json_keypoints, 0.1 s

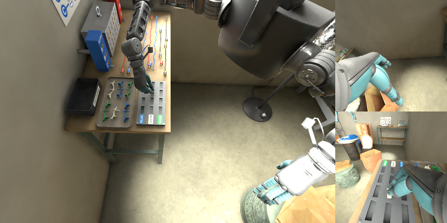R 452 -187 32, -37 36 -86, 75 65 -6, 0, tips 15 41 125, 16 56 126, 6 44 67, -10 42 59. L 424 394 187, 0 0 -100, -100 0 0, 96, tips 15 12 123, 21 -106 124, 4 -106 125, -13 -107 122. Camera 731 234 700, -35 -36 -87, -78 62 5
{"right": {"points": [496.9, -229.8, 134.9, 444.7, -193.6, 32.6, 459.8, -180.6, 31.5], "thumb": [14.6, 41.0, 124.9], "index": [16.4, 55.5, 125.8], "middle": [6.1, 43.8, 67.2], "ring": [-10.0, 41.7, 59.5]}, "left": {"points": [423.6, 393.6, 306.9, 365.6, 393.6, 186.9, 481.6, 393.5, 186.9], "thumb": [15.0, 12.0, 123.1], "index": [21.1, -105.6, 124.2], "middle": [4.0, -106.2, 125.3], "ring": [-12.6, -106.9, 121.5]}}

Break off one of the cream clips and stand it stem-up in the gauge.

{"right": {"points": [496.8, -229.7, 134.9, 444.7, -193.5, 32.5, 459.8, -180.5, 31.4], "thumb": [14.6, 37.0, 124.8], "index": [16.4, 59.5, 125.8], "middle": [6.1, 43.7, 67.2], "ring": [-10.0, 41.6, 59.6]}, "left": {"points": [423.8, 393.5, 306.9, 365.8, 393.6, 186.9, 481.8, 393.4, 186.9]}}
